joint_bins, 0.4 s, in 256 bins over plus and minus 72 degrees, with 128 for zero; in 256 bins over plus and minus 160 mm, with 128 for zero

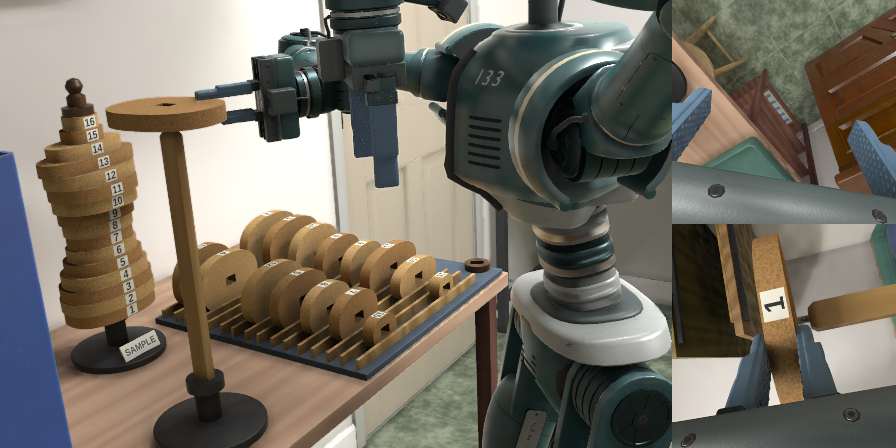R joints 99 33 -91 135 8 -89 2, 479 -38 472, 98 22 0, 0 -1 -100, 21. L joints -2 121 31 114 -50 100 -143, 316 327 468, 0 0 -100, 0 100 0, 110. Torso joints 487. Base. Camera 436 1084 654, -10 -95 -31, -99 13 -8

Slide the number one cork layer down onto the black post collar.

126 128 126 128 125 128 129 0 128 128 128 128 128 128 128 255 128 128 128 128
